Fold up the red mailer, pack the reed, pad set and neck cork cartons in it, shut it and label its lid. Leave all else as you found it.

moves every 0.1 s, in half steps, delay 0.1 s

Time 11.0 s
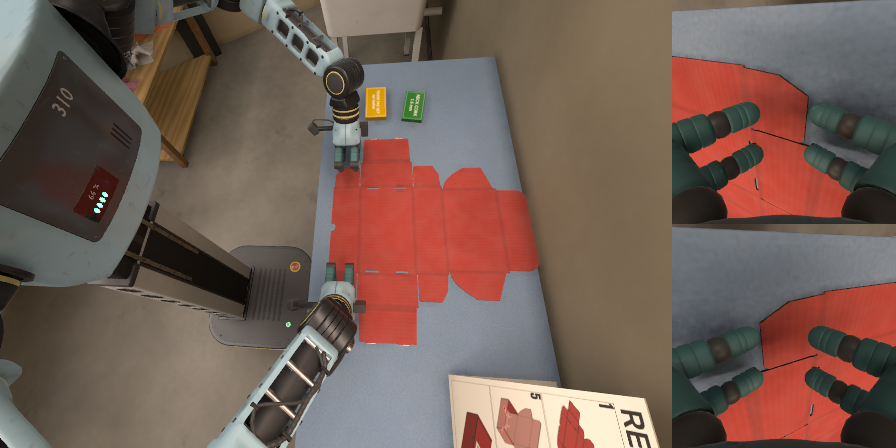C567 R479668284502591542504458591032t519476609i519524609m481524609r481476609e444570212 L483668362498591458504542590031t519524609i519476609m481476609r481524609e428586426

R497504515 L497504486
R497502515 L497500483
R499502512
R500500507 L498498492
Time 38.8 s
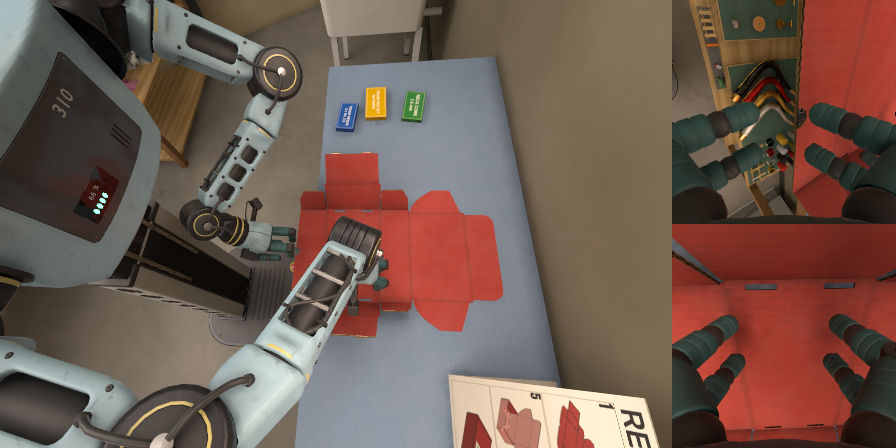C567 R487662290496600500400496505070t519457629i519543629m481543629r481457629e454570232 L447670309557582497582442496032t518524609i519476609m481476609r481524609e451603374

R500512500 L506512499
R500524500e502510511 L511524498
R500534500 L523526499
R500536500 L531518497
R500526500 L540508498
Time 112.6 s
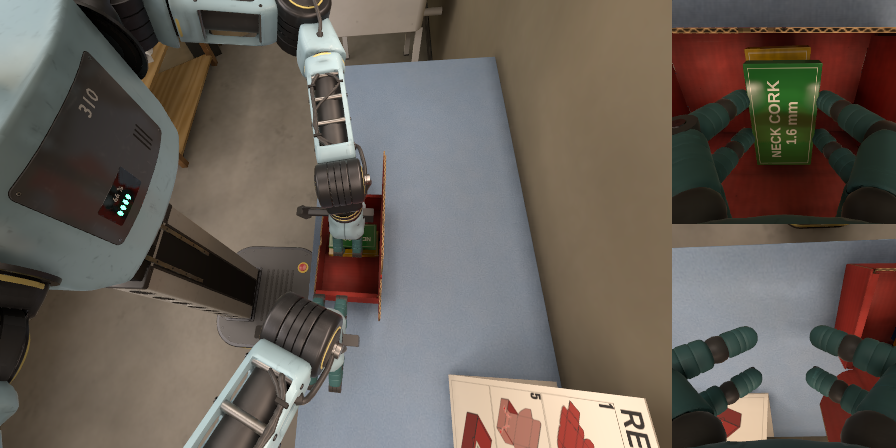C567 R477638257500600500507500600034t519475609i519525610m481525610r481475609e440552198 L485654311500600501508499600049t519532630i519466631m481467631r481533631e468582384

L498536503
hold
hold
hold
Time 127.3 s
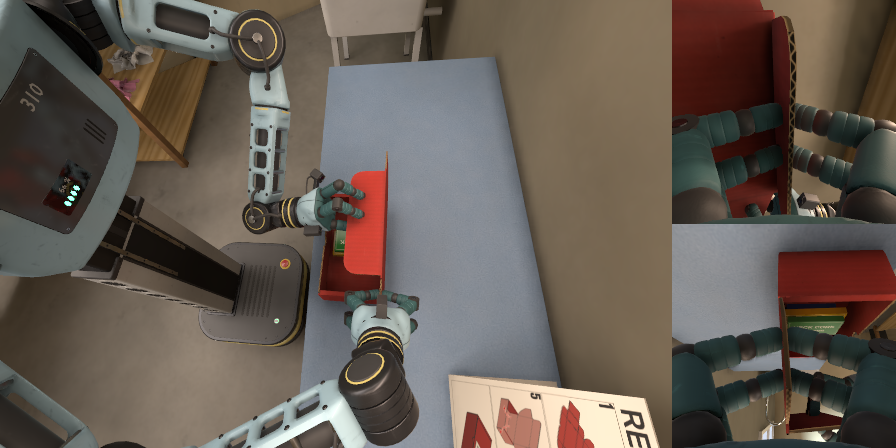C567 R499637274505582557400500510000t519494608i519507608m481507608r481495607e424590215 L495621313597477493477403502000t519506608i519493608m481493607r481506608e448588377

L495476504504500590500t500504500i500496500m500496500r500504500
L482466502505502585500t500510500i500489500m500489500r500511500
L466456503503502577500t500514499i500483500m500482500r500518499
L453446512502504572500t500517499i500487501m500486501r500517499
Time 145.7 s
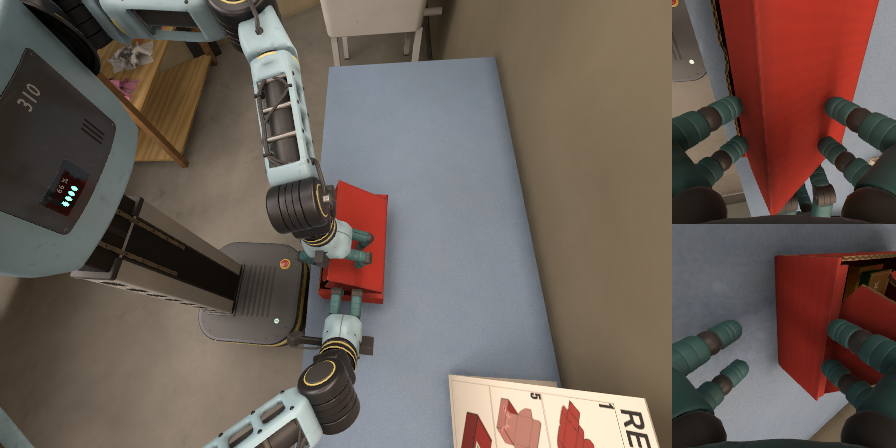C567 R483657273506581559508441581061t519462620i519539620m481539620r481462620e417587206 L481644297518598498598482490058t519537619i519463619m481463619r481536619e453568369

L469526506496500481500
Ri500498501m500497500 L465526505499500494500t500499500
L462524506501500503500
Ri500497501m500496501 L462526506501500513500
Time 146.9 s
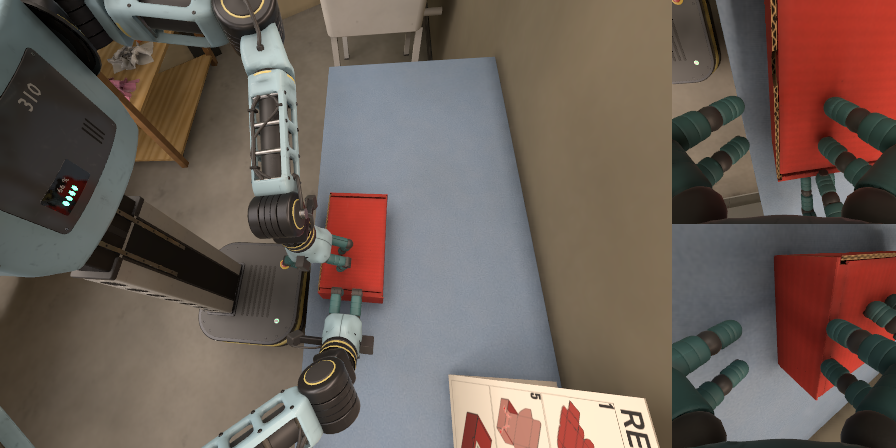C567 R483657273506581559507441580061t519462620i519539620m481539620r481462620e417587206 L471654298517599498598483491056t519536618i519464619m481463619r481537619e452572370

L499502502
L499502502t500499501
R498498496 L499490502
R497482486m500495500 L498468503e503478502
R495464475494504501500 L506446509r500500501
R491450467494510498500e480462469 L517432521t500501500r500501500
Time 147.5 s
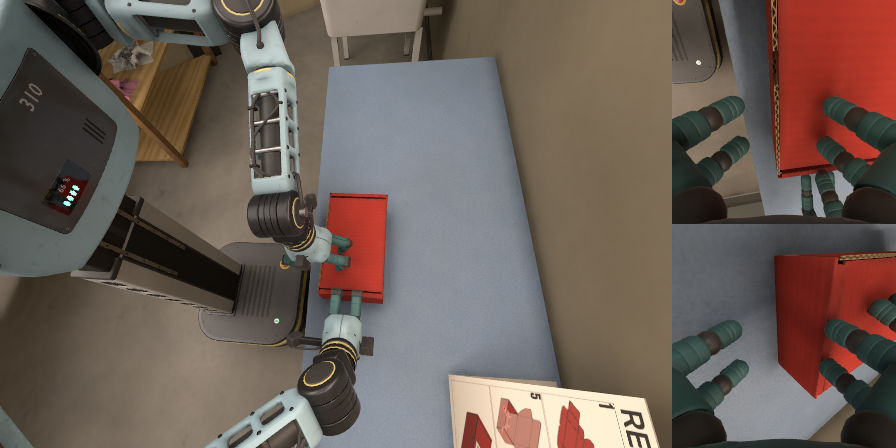C567 R483657272506581558507441581059t519462620i519538620m481537621r481462620e416586206 L471652298516599498598484491055t519535619i519464619m481463619r481535619e452572370

R481436460491524496500i500501500m500501500e462454457 L535432541
R472424452483544493500i500502500m500503500e441440445 L560438565
R465416445478564490500i500503500m500504500 L578444585501500498500
R462412442474574489500 L588446594
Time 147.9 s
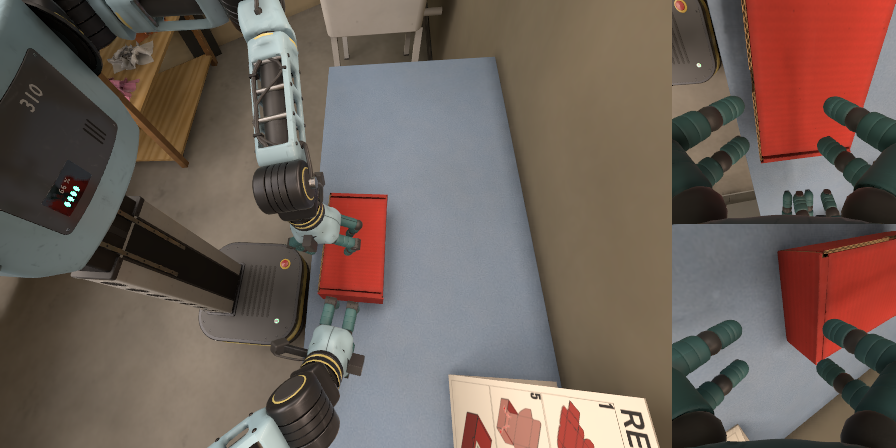C567 R481646264516585550519447583058t519462620i519536620m481536620r481462620e410579199 L477641305516599498598484491056t519536619i519464619m481463619r481536619e453565376

R467426453478566490500 L590450598
R479452471486544493500 L593448598499500497500
L577458582
L549474553
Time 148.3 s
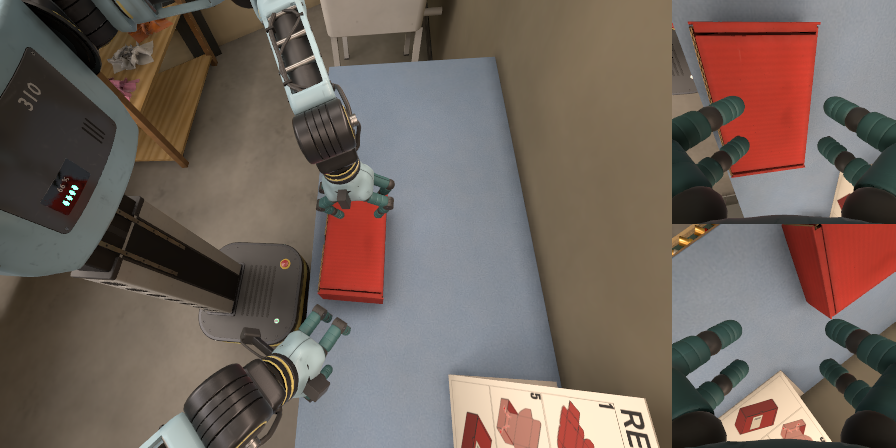C567 R476635256535588532544455578060t519462620i519538620m481538620r481462620e399571192 L492632320517599498598483490056t519536619i519464619m481463619r481536619e452561387

L522488525
hold
hold
hold
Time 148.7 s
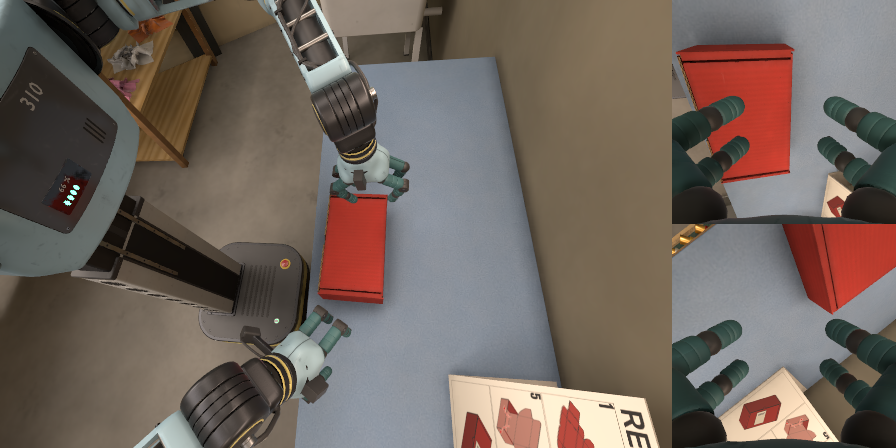C567 R476635256536588531545455577060t519462620i519538620m481538620r481462620e398571192 L497630324517599498598483490056t519536619i519464619m481463619r481536619e451560391

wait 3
R498500503
hold
hold
R497500501
hold
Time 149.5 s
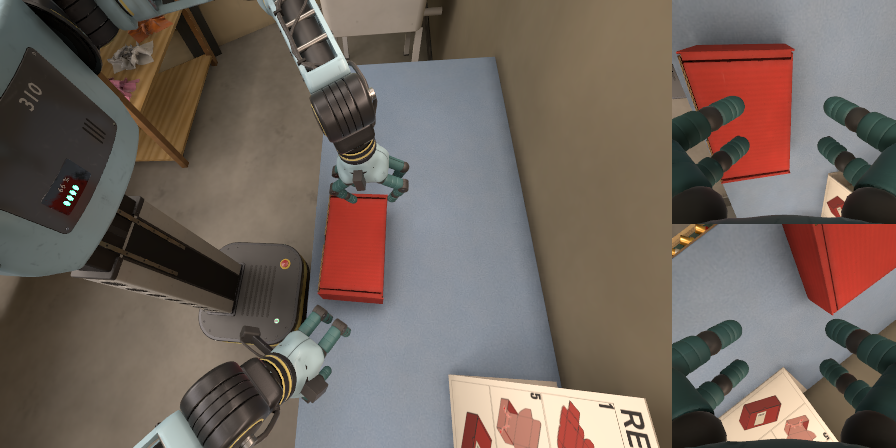C567 R476635256536588531545455577060t519462620i519538620m481538620r481462620e398571192 L497630324517599498598483491056t519536619i519464619m481463619r481536619e451560391

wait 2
Rt500496503i500504503m500504503r500496503
Rt500487509i500513509m500513509r500487509
Rt500480511i500520511m500520511r500480511
Rt500480508i500523508m500523508r500477508
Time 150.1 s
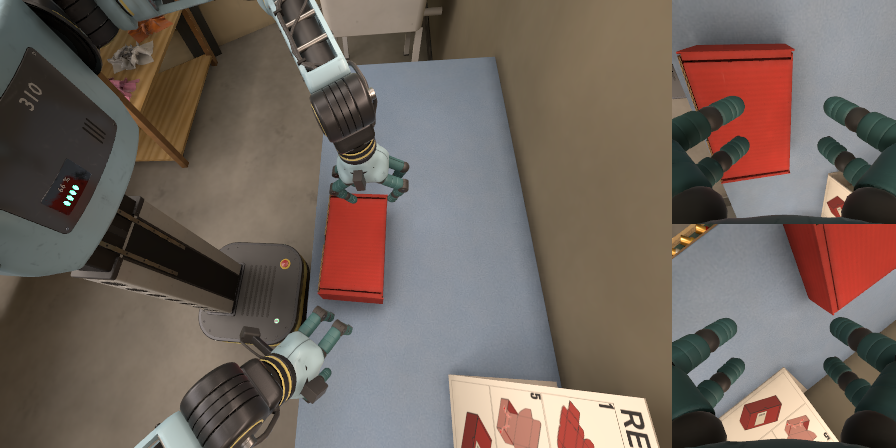C567 R476635256536588531545455577075t519454626i519545626m481545626r481455625e398571192 L497630324517599498598483491056t519536619i519464619m481463619r481536619e451560391

Ri500514504m500514504r500486505
Rt500491500i500510500m500510500r500490501
Rm500505500
Ri500503500
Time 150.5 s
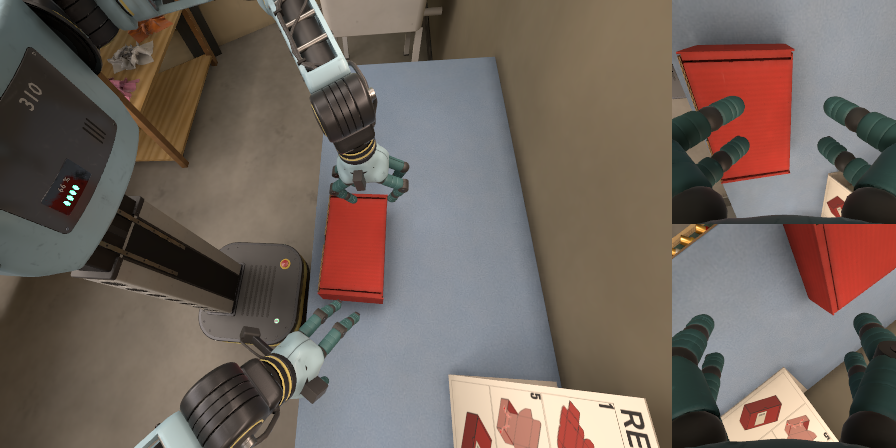C567 R476635256536588531545455577112t519436631i519564631m481564631r481436631e398571192 L497630324517599498598483491056t519536619i519464619m481463619r481536619e451560391

R497500498501502498500t500505500i500494500m500493500r500506500
R493502471504518491500t500513500i500487500m500488500r500512500
R487506440509536484500i500488500
R483506415511552476500t500511500i500489500m500489500r500510500
R481508404513558475500t500512500i500489500m500489500r500511500
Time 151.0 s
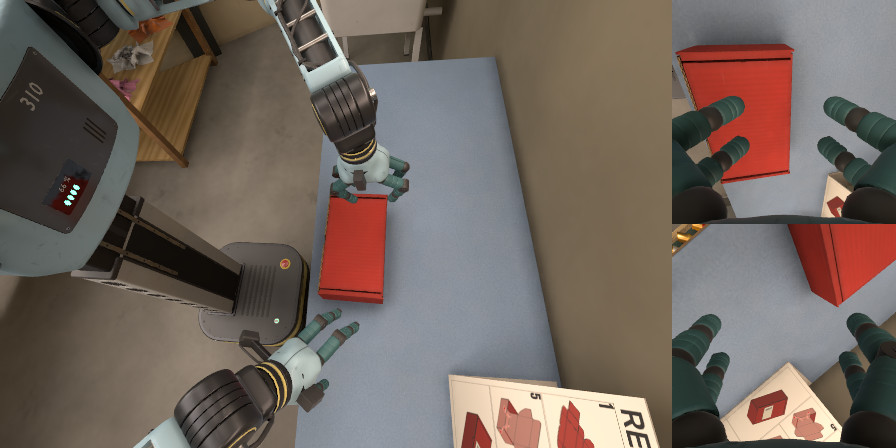C567 R476636254539587530547453574099t519442631i519558631m481558632r481442632e394570190 L497630324517599498598483491056t519536619i519464619m481463619r481536619e451560391

R481508404514560473500t500512500i500489500m500489500r500511500
R481508404514558473500t500512500i500489500m500489500r500511500
R482508405514558473500t500512500i500489500m500489500r500510500
R482508405514558473500t500511500i500489500m500489500r500511500
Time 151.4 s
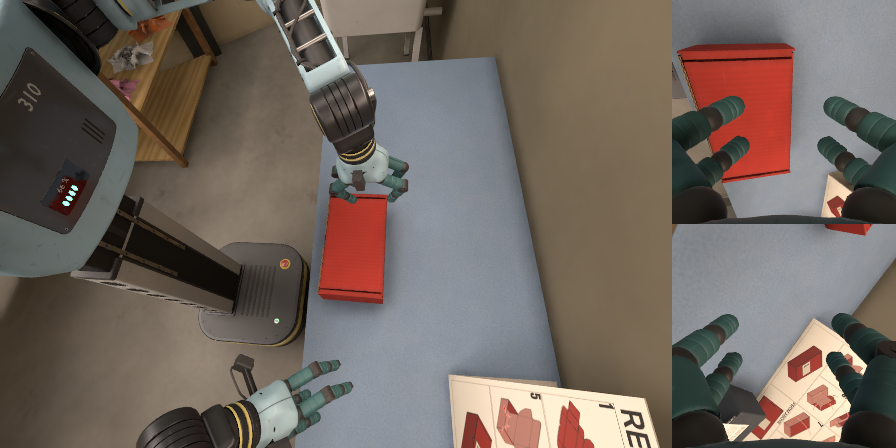C567 R474637236561577518561439550070t519458631i519544631m481545631r481455632e380567188 L497630324517599498598483491056t519536619i519464619m481463619r481536619e451560391

R482508405514560473500t500505500i500489500m500489500r500511500
R482508405514560473500t500504500i500495500m500495500r500504500
R482508405514560473500i500495500m500495500r500505500
R484506407514560473500t500504499i500496499m500496499r500505499
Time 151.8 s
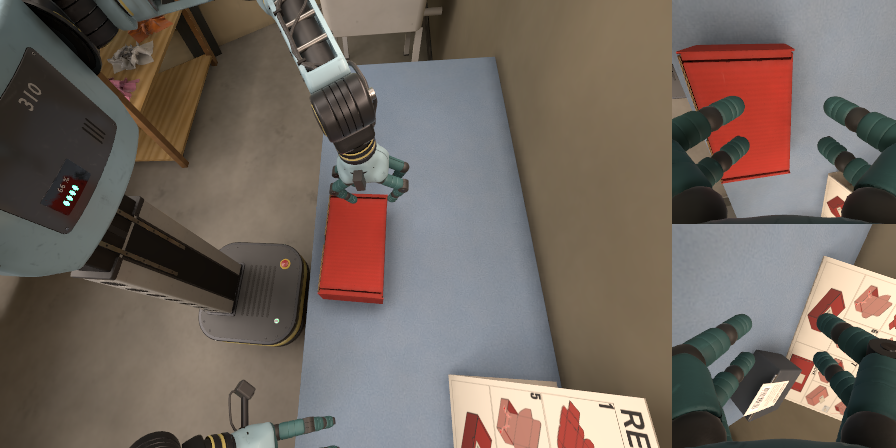C567 R471639220575566501564427524049t519467631i519533631m481533632r481466632e372563188 L497630324517599498598483491056t519536619i519464619m481463619r481536619e451560391

R486506408515560471500t500509498i500487497m500487497r500513497
R486506408515560471500t500501500i500499500m500499500r500502500
R487506406514560473500r500499500
R486506411513558475500t500496501
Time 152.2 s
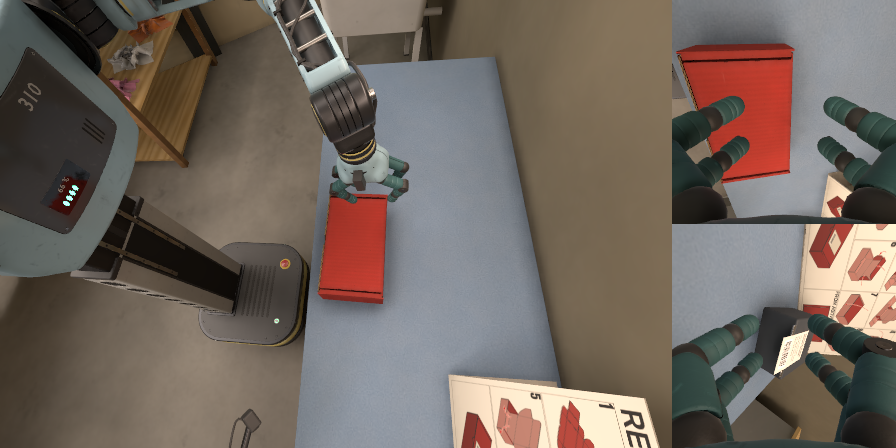C567 R469640204581555480556417497035t519474630i519525630m481526630r481474630e370563188 L497630324517599498598483491056t519536619i519464619m481463619r481536619e451560391

R491504436508542481500
R492502466t500499500m500501500
hold
hold
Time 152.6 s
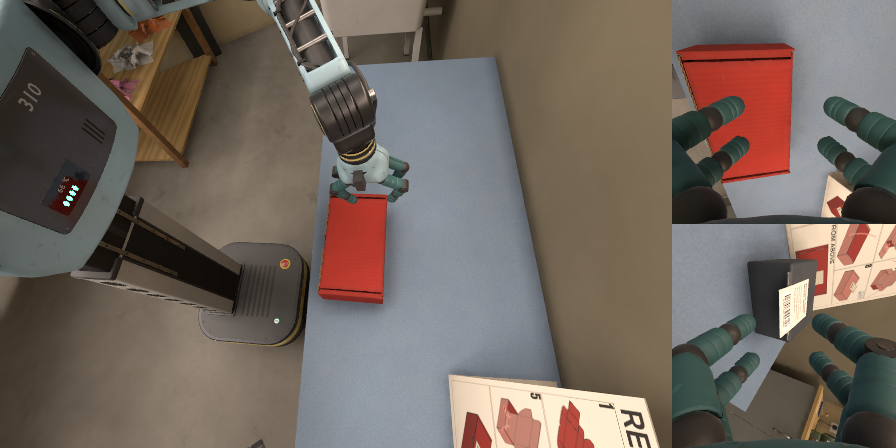C567 R467641191579547462543412480043t519470631i519530631m481530631r481470631e371564188 L497630324517599498598483491056t519536619i519464619m481463619r481536619e451560391

hold
hold
R518512495t500505500i500495500m500495500r500505500
R535528488
R548540482t500505500i500495500m500495500
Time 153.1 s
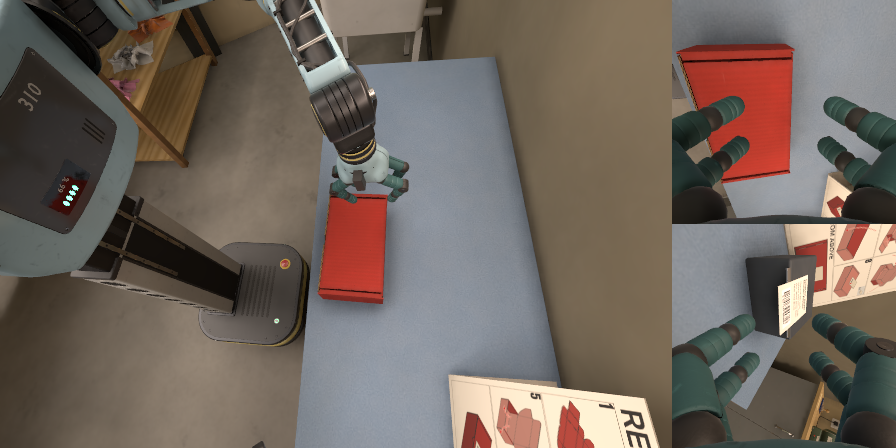C567 R467641191579547461542412479043t519470631i519530631m481530631r481470631e372565188 L497630324517599498598483491056t519536619i519464619m481463619r481536619e451560391

R552542480t500505500i500494500m500494500r500505500
R550534481t500505500i500494500m500494500r500505500
R544524482t500505500i500494500m500494500
R538514483t500505500i500494500m500494500r500505500
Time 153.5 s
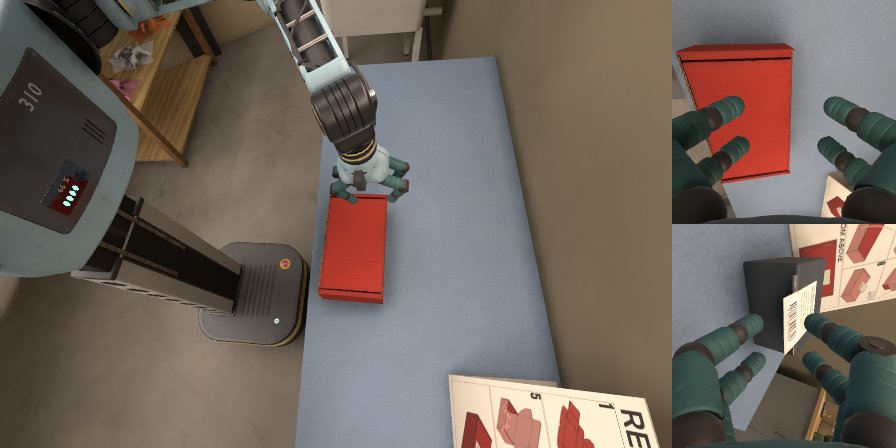C567 R476648187579547461542412479029t519477631i519523631m481523631r481476631e380570188 L497630324517599498598483491056t519536619i519464619m481463619r481536619e451560391

R535508485t500505500i500494500m500494500r500504500
R524504490t500505500i500494500m500494500r500504500
Rt500505500i500494500m500494500r500504500e516500501
R503498499t500505500i500494500m500494500r500504500
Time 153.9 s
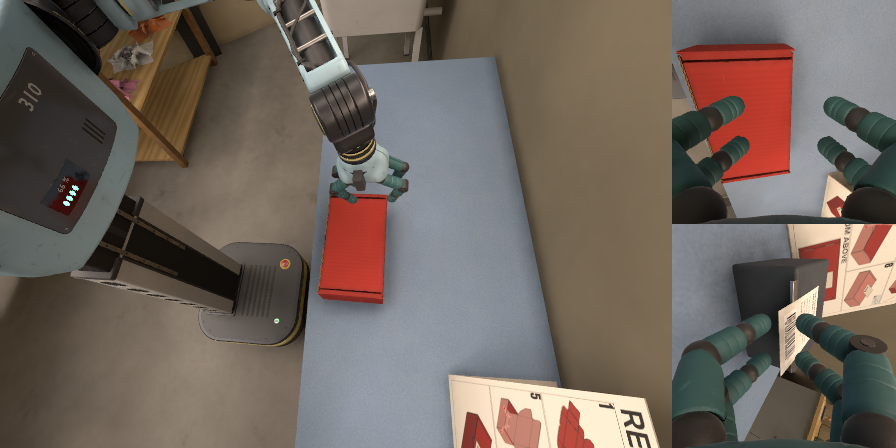C567 R482650185579547461542412479018t519482631i519517631m481518631r481481631e384573189 L497630324517598498598483491056t519536619i519464619m481463619r481536619e451560391

Rt500505500i500494500m500494500r500504500
Rt500505500i500494500m500494500r500504500
Rt500505500i500494500m500494500r500504500
Rt500505500i500494500m500494500r500504500
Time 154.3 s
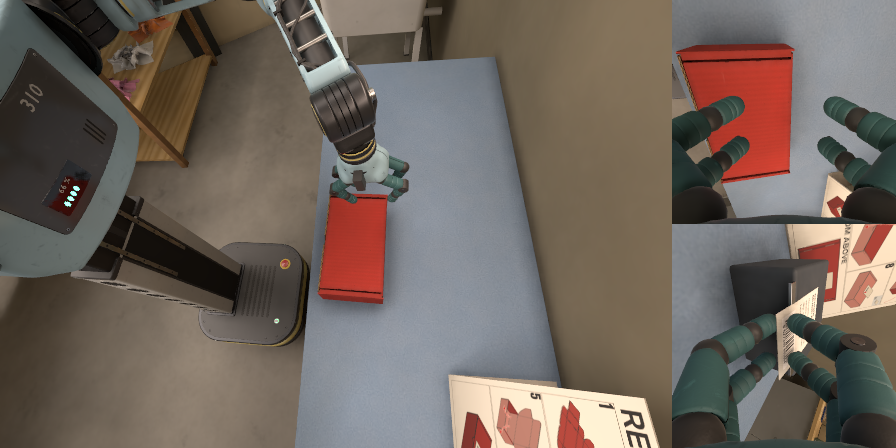C567 R483650184579547461542412479006t519488631i519511631m481511631r481485631e385572189 L497630324517599498598483491056t519536619i519464619m481463619r481536619e451560391

R496496502t500505500r500504500 L499500504
R492490504i500499499m500499499r500504500 L510502514
R485486507t500501499r500502500 L522506525
R474480514t500511495i500481491m500483492r500513494 L530508535
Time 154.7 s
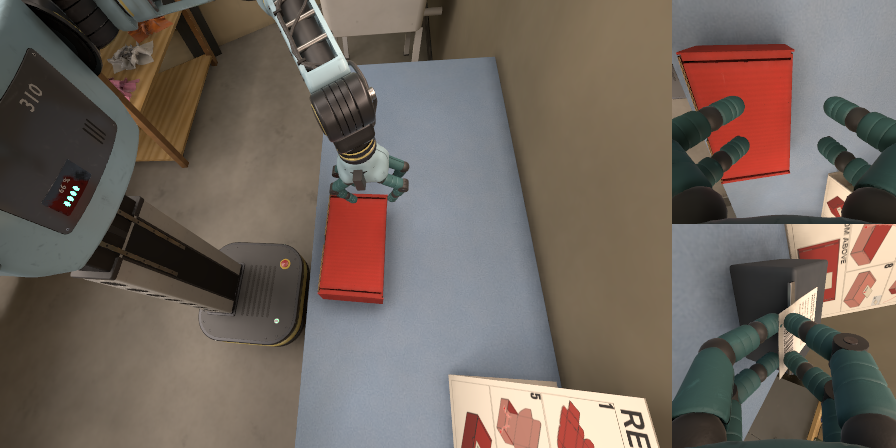C567 R482650184579547461542412479000t519492632i519508633m481507632r481490631e385572189 L497630325517599498598483490056t519536619i519464619m481463619r481536619e451561391

R463474518t500519488i500467479m500470481r500526484 L532508539
R456468521t500526483i500460469m500462471r500534474 L531508540e498502503
R454464524i500462470 L530508538
R449456528t500524485m500465472r500533476 L524506526
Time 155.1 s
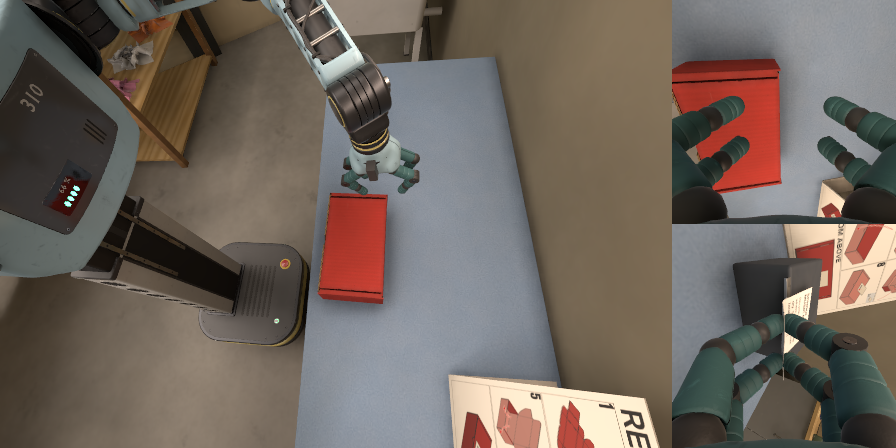C567 R478646186579547461542412479000t519495630i519505631m481504630r481493629e380570188 L503632330517599498598483490056t519536619i519464619m481463619r481536619e450562393

R448448537m500466473 L513502516
R462448559498496499500t500523485
R485454582498494499500
R515468605500492500500
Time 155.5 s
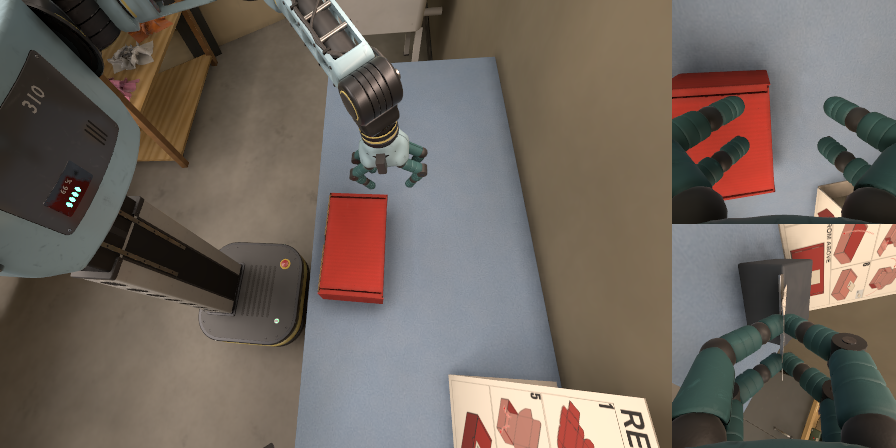C567 R471640191579547461542412479000t519495630i519505631m481503630r481493629e372566188 L506633333517599498598483490056t519536619i519464619m481463619r481536619e450562393

R538480621500490500500 L499500502
R551490632500488500500
R552492637501486498500e602536514
R543494639501486498500
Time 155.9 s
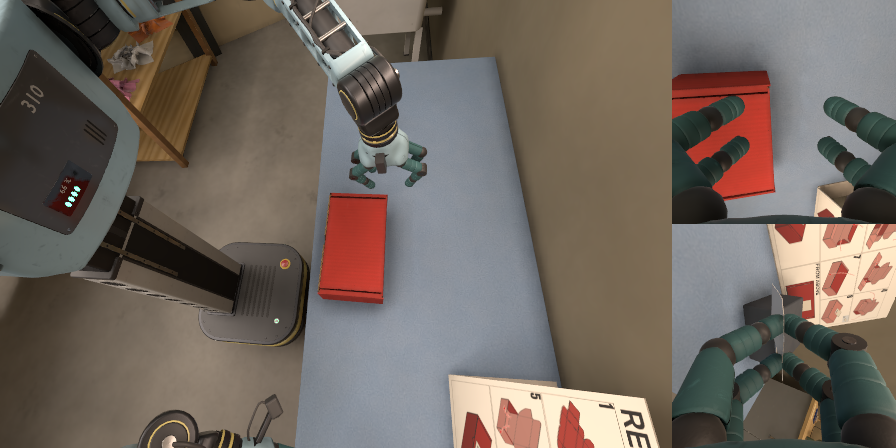C567 R473635207581547465543412481000t519495630i519505631m481503630r481493629e379569188 L506633333517599498598483491056t519536619i519464619m481463619r481536619e450562393

R534492642501486498500
R524494645500486500500
R519494646500486500500e604540547
R513494647500486500500
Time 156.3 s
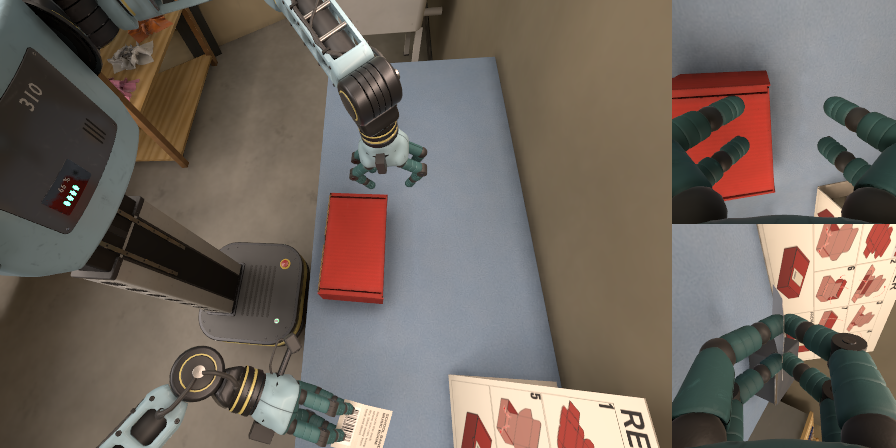C567 R482634232584547472544412485000t519495630i519505631m481503630r481493629e396575192 L506633333517599498598483491056t519536619i519464619m481463619r481536619e450561393

R510494645500486500500
R504494646500484500500
R500494645500484500500e588538580
R493494645500486500500e584536586
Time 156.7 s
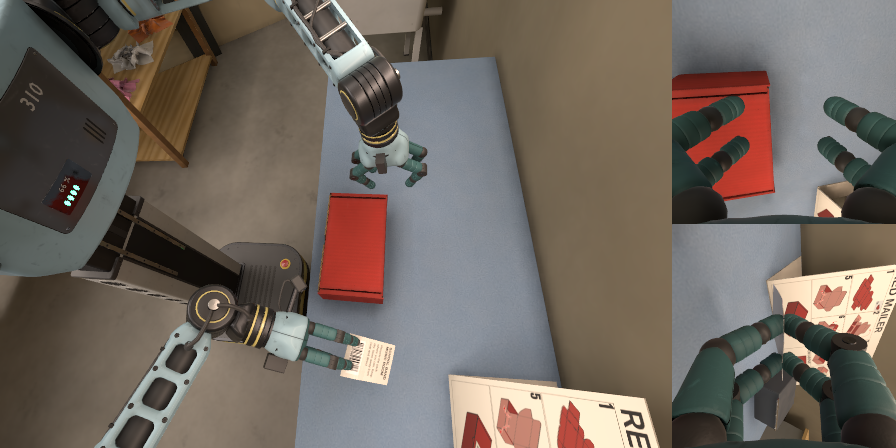C567 R484634256585547478546412488000t519495630i519505631m481503630r481493629e412582201 L506633333517599498598483491056t519536619i519464619m481463619r481536619e450561393

R484494644500486500500e576536591
R472494643500486500500e567536597
R463494642501486498500e558538600
R457494640500486500500e549538606
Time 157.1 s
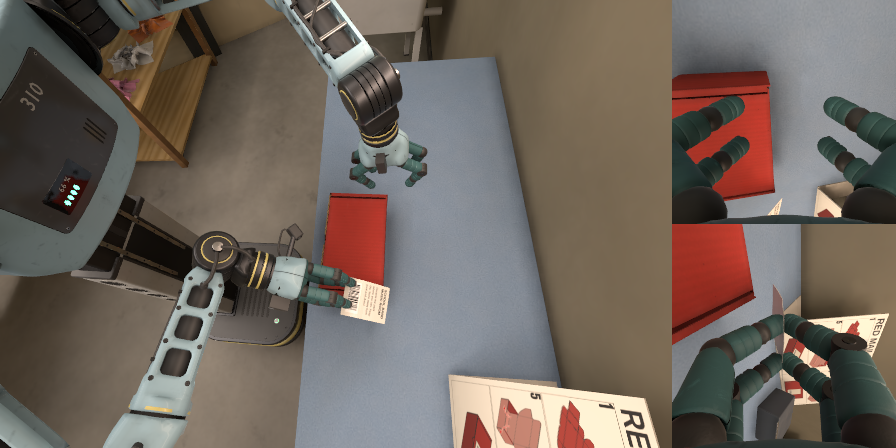C567 R483633280587547485546412492000t519495630i519505631m481503630r481493629e425588215 L506633333517599498598483491056t519536619i519464619m481463619r481536619e450561393

R457494630500486500500e538534604
R467496594e524524575
R479498551e512512542
hold
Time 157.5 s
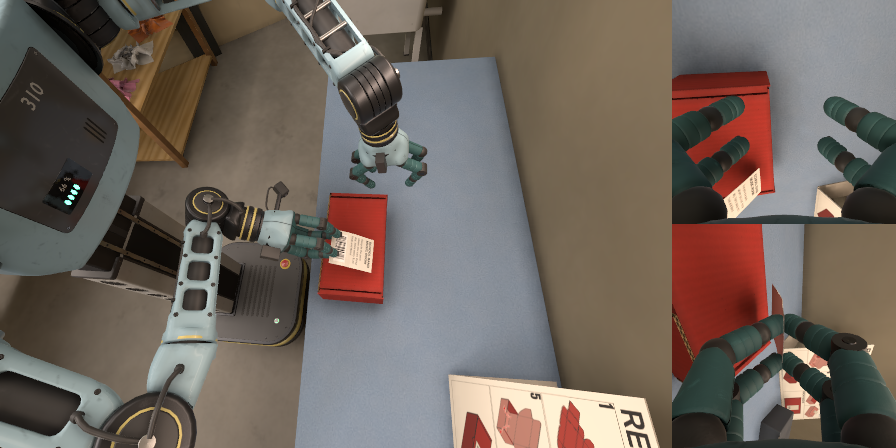C567 R477632299588547490547412495000t519495630i519505631m481503630r481493629e432594231 L506633334517599498598483491056t519536619i519464619m481463619r481536619e450561393

hold
hold
hold
hold
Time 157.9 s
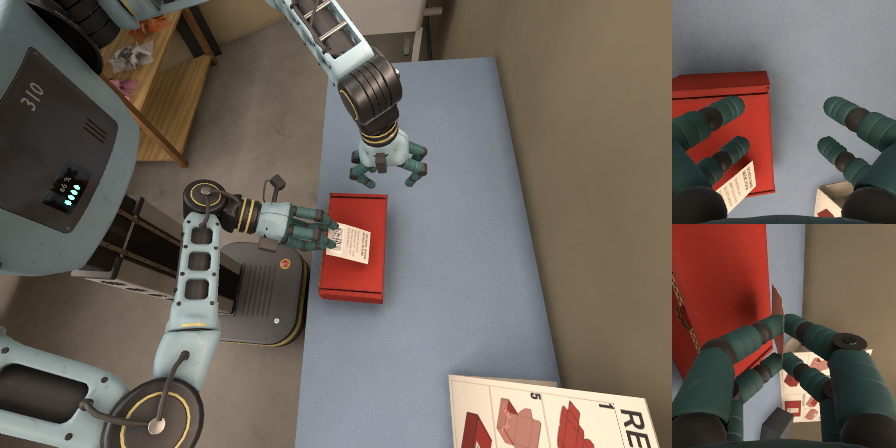C567 R476632304588547491547412496000t519495630i519505631m481503630r481493629e432595233 L506633333517599498598483491056t519536619i519464619m481463619r481536619e450561393

hold
R499498497
L497498498
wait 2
Rt500522486i500463469m500466472r500532477
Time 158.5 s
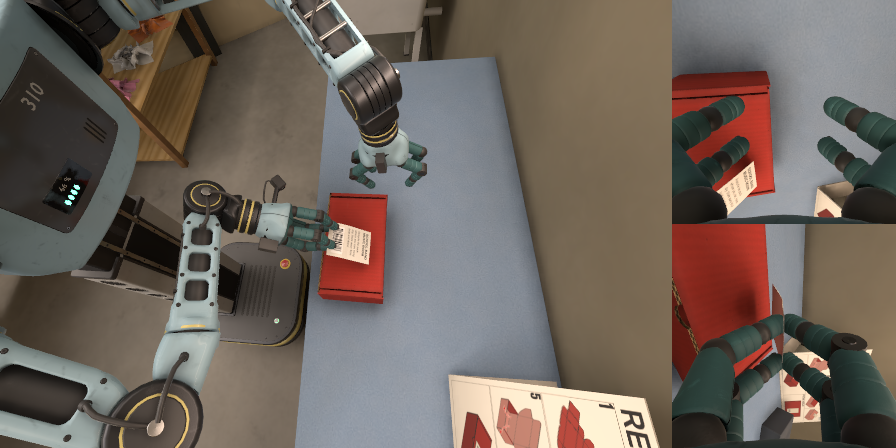C567 R476632303588547492547412496000t519495630i519505631m481503630r481493629e432594233 L506633333517599498598483491056t519536619i519464619m481463619r481536619e450561393

L497498501
hold
R498504499 L498502489
R497516501501502503500 L497506469
R496526499 L496510449
R497532498502500504500 L495512436
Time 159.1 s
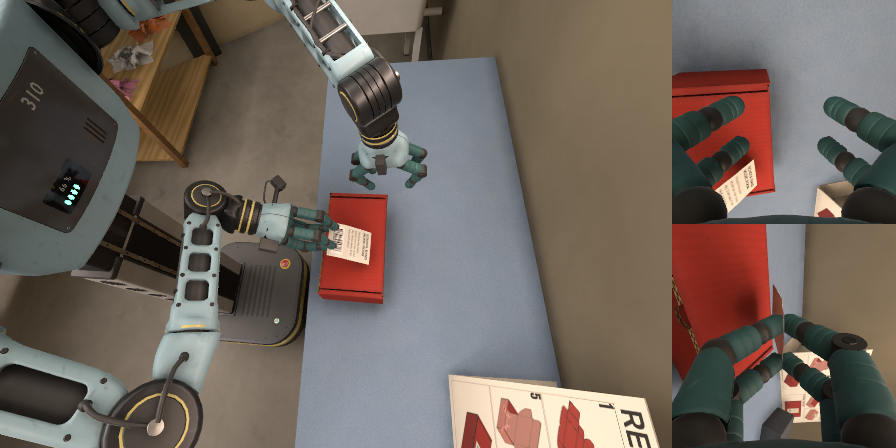C567 R476632303588547491547412496000t519495630i519504631m481503630r481493629e432595233 L506633333517599498598483491056t519536619i519464619m481463619r481536619e451562392

R497534498502500504500 L495514433
R498534499501500506500 L495514433
R497534501 L496514434
R496532502501500506500 L496514434
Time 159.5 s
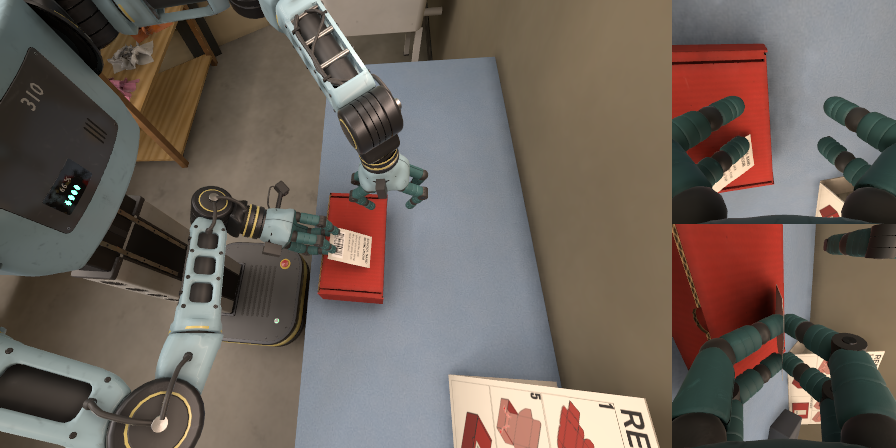C567 R476638303587549491549413495000t519495630i519504631m481503630r481493629e431597233 L506635322517599498598483491056t519536619i519464619m481463619r481536619e452564383

R497534501501500506500e498506503 L496514434
R497534501501500506500 L496514434
R497528501 L496512446
L495506465
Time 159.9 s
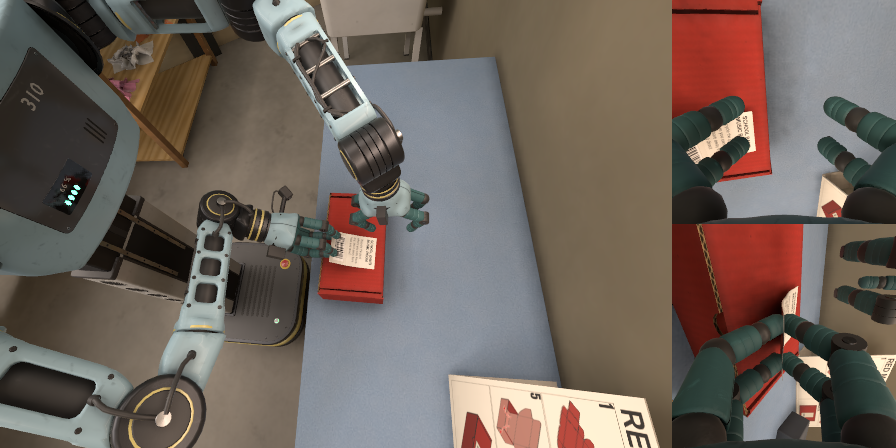C567 R476643303585552491551414494000t519495630i519504631m481503630r481493629e430599234 L505638312517599498598483491056t519536619i519464619m481463619r481536619e453566373

hold
hold
hold
R498502503 L496512492
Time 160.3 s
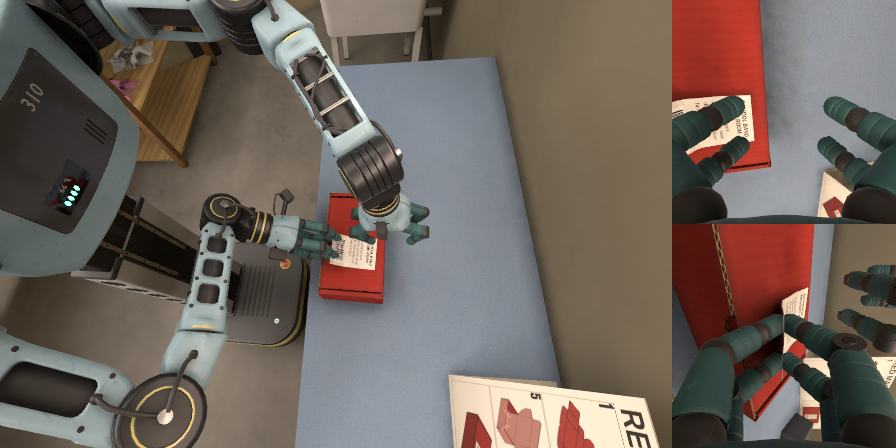C567 R476646303585553491552415494000t519495630i519504631m481503630r481493629e430599234 L505639306517599498598483491056t519536619i519464619m481463619r481536619e453568369

R498504506500498500500 L494524481
R498504506 L492534473
L490536472
R499500502500498500500 L491534477
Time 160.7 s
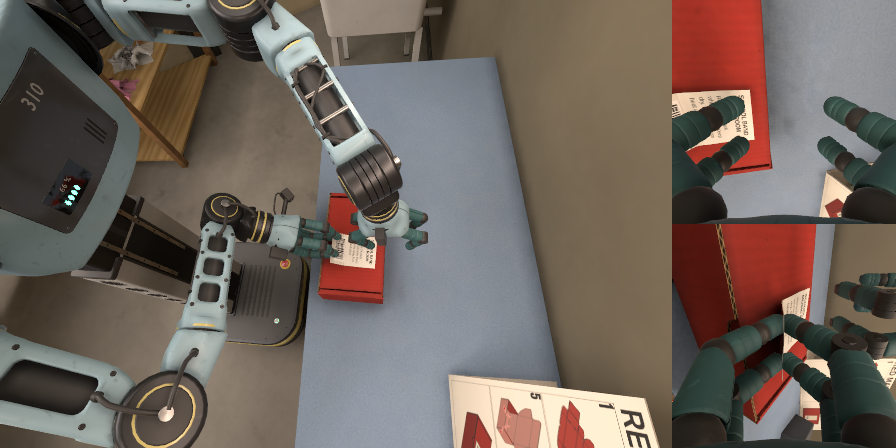C567 R476647304585553492552415495000t519495630i519504631m481503630r481493629e430599235 L505642304517599498598483491056t519536619i519464619m481463619r481536619e452569366

L492532483
L495528489
L496526495e495510482
Rt500522487m500465471 L497524498
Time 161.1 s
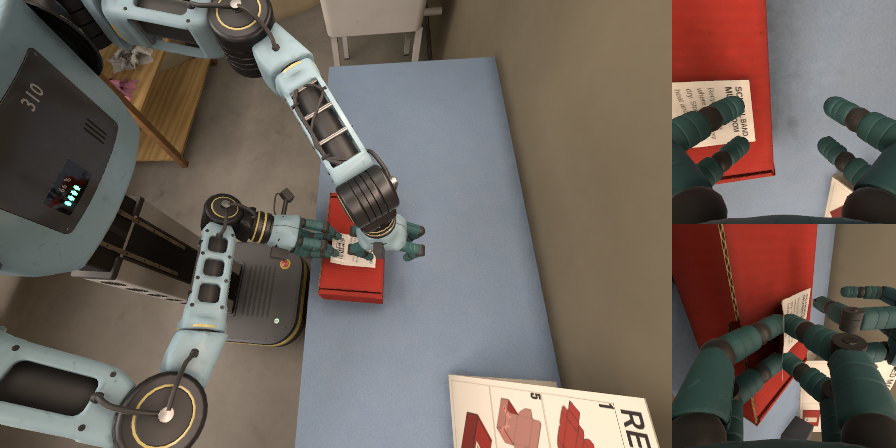C567 R476647304585553493552415495000t519495630i519504631m481503630r481493629e430599234 L504647301517599498598483491056t519536619i519464619m481463619r481536619e451573362

L497522501
hold
L499512502i500499501
Lm500499501
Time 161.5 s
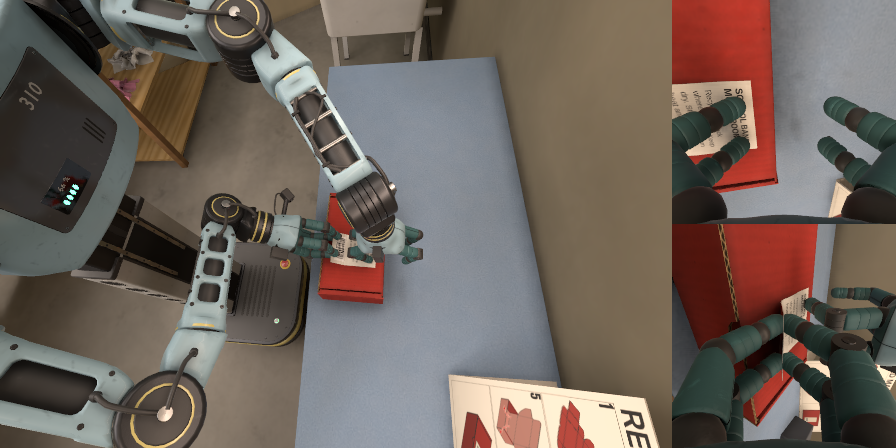C567 R476647304585553492552415495000t519494630i519504631m481503630r481493629e430599235 L503650300517599498598483491055t519536619i519465617m481464618r481536619e451574360

Li500497502
hold
Li500496503
Rt500512494i500479487m500480488r500518490
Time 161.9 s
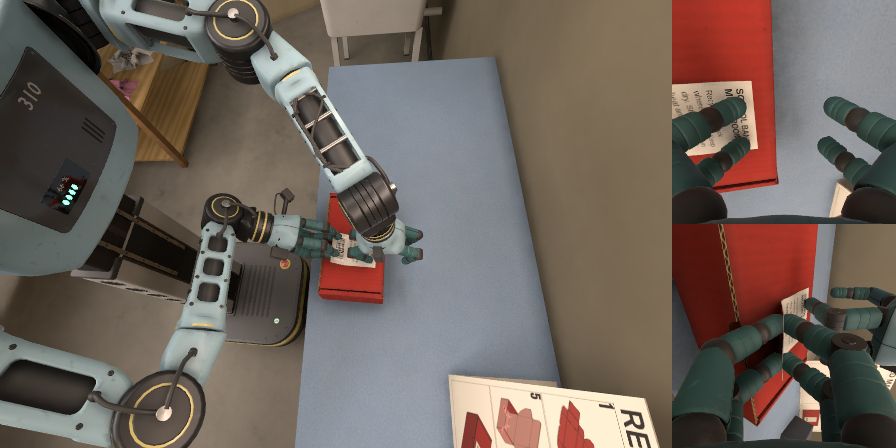C567 R476647304585553492552415495000t519494630i519504631m481503630r481493629e430599235 L503650300516599498598484491055t519536619i519465617m481464618r481536619e451574360

Rt500499500i500499500m500499500r500499500
Rt500498500i500502500m500502500r500498500 Li500496503m500498502
Rt500496500i500504500m500504500r500496500 L499510502i500495503
Rt500490500i500514500m500514500r500489501 Li500495503
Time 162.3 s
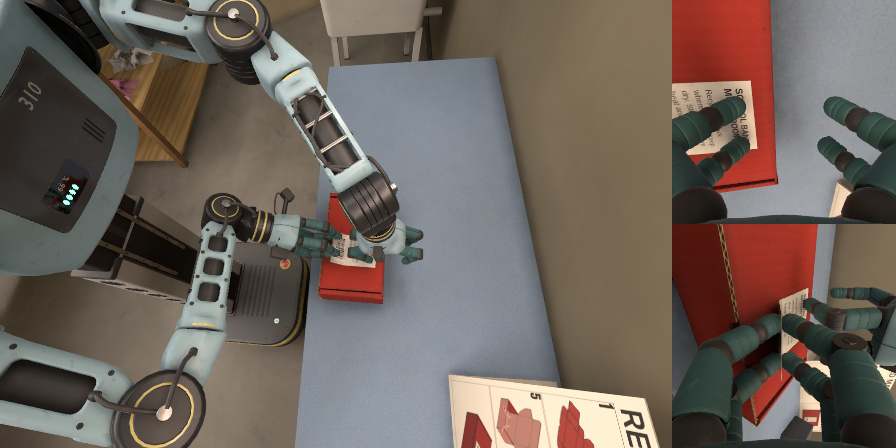C567 R476647304585553492552415495000t519491631i519506631m481504631r481491630e430599235 L503650300516599498598484491055t519536619i519465618m481464618r481536619e451574360

Rt500487500i500515500m500516500r500484501 L499510502501500496500i500495503
Rt500487499i500512500m500513500r500482501
Rt500489499r500482501
Rt500491500i500502500r500482501 Li500494503
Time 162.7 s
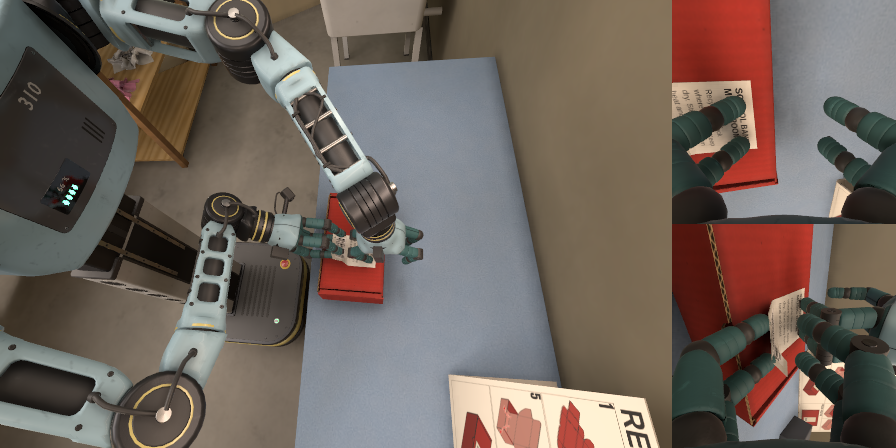C567 R476646304585552492552415495020t519482631i519518631m481518631r481485629e430599234 L503650300516599498598484491055t519536619i519465619m481464619r481536619e451574360

Rr500481502
Rt500497501i500497499m500498500r500495502
Rt500500501i500496499m500497499r500499501
Rr500500501 Li500494502
